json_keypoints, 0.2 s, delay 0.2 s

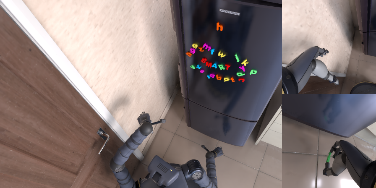R 255 -506 42, 0 0 -100, 34 -94 0, 24, tips 16 19 107, 16 73 108, 6 43 71, -10 41 63, -21 40 57. L 370 -50 938, 0 0 -100, -100 0 0, 96, tips 15 12 123, 21 -106 124, 4 -106 125, -13 -107 122, -28 -104 102. Camera -251 -124 2397, 50 4 -87, -28 -94 -20
{"right": {"points": [255.1, -505.9, 161.7, 247.7, -485.2, 41.7, 262.5, -526.6, 41.6], "thumb": [16.3, 19.3, 106.6], "index": [16.4, 73.3, 107.7], "middle": [6.2, 43.3, 71.3], "ring": [-9.5, 41.0, 63.2], "little": [-21.2, 39.5, 57.4]}, "left": {"points": [369.8, -50.3, 1058.4, 311.8, -50.4, 938.5, 427.8, -50.3, 938.4], "thumb": [15.1, 12.0, 123.1], "index": [21.1, -105.6, 124.2], "middle": [4.0, -106.2, 125.3], "ring": [-12.5, -106.9, 121.5], "little": [-28.1, -104.4, 102.2]}}

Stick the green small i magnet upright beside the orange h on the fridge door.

{"right": {"points": [234.8, -510.1, 232.4, 232.4, -498.0, 111.2, 247.5, -537.5, 114.4], "thumb": [16.2, 19.3, 106.0], "index": [16.4, 72.1, 107.2], "middle": [6.2, 43.3, 70.6], "little": [-20.9, 39.5, 57.5]}}
